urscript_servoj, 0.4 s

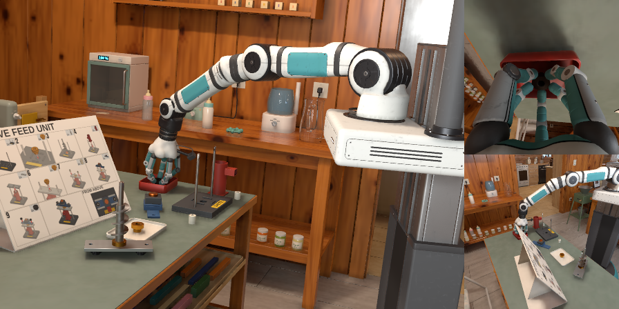R joints 39 85 37 0 45 -60, 660 -484 35, 16 -13 -98, 93 36 10, 30, tips 0 -24 146, 22 -7 146, 13 18 145, -13 18 146, -23 -8 147. Torso joints 810. Camera 313 1421 565, 6 -97 -22, -99 -7 8
servoj([0.6788, 1.4892, 0.6482, 0.0000, 0.7940, -1.0408])
rq_move(207)
set_thumb([0.000, -0.024, 0.146])
set_index([0.022, -0.007, 0.146])
set_middle([0.013, 0.018, 0.145])
set_ring([-0.013, 0.018, 0.146])
set_little([-0.023, -0.008, 0.147])
set_torso([0.810])

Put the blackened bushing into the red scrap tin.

servoj([0.6788, 1.4880, 0.6497, 0.0000, 0.7930, -1.0409])
rq_move(198)
set_thumb([0.000, -0.027, 0.146])
set_index([0.025, -0.008, 0.145])
set_middle([0.015, 0.020, 0.144])
set_ring([-0.015, 0.021, 0.145])
set_little([-0.026, -0.008, 0.146])
